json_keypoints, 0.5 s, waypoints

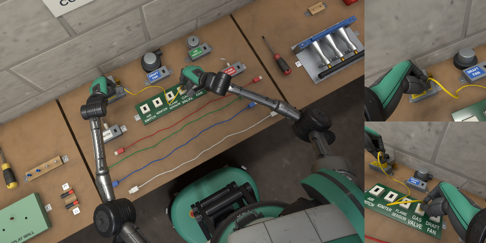R 591 -69 70, 2 35 -94, 100 0 2, 0, tips 17 42 124, 17 51 125, 7 45 63, -10 43 56, -22 42 51. L 708 167 69, 3 -35 -94, -100 -1 -3, 0, tips 16 -39 126, 18 -51 126, 6 -45 63, -10 -43 56, -22 -42 51. Base. Camera 279 103 1070, 18 -10 -98, -48 -88 0
{"right": {"points": [588.8, -110.9, 182.4, 581.5, -68.6, 69.9, 601.5, -68.6, 70.3], "thumb": [16.8, 41.5, 124.4], "index": [16.7, 50.9, 125.4], "middle": [6.6, 45.2, 62.5], "ring": [-10.1, 42.6, 55.7], "little": [-21.9, 41.5, 51.0]}, "left": {"points": [704.4, 208.1, 181.8, 697.7, 166.5, 69.0, 717.7, 166.7, 69.5], "thumb": [15.9, -39.2, 125.8], "index": [18.5, -50.8, 125.6], "middle": [6.3, -44.7, 63.0], "ring": [-9.9, -43.2, 55.8], "little": [-21.9, -42.0, 50.8]}, "base": [0.0, 0.0, 0.000]}

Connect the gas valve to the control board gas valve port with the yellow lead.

{"right": {"points": [592.3, -114.8, 196.3, 574.9, -74.0, 83.4, 610.5, -74.2, 83.5], "thumb": [14.7, 24.9, 124.0], "index": [14.8, 67.3, 125.3], "middle": [6.6, 43.7, 73.6], "ring": [-10.0, 40.9, 62.9], "little": [-21.8, 39.8, 56.3]}, "left": {"points": [702.7, 211.7, 195.0, 690.8, 171.6, 81.2, 725.9, 171.9, 82.8], "thumb": [14.6, -25.8, 123.7], "index": [14.1, -70.1, 124.6], "middle": [6.3, -43.2, 74.0], "ring": [-9.8, -41.5, 61.4], "little": [-21.1, -39.0, 58.4]}, "base": [0.1, 0.0, 0.000]}
